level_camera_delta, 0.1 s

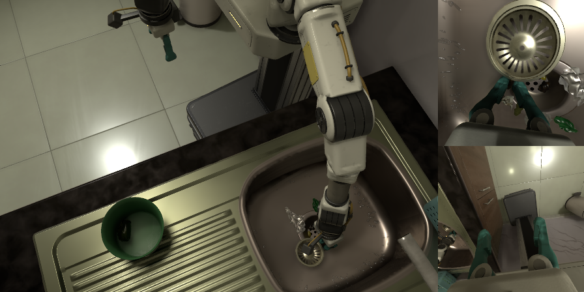R -126 715 550, 0 100 0, -49 0 87, 72. L 309 1106 161, 13 96 -25, -42 28 86, 5. Camera 1780, 0 92 38, 100 -1 0

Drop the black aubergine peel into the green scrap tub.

R500500500500500500500 L503497496511500506502
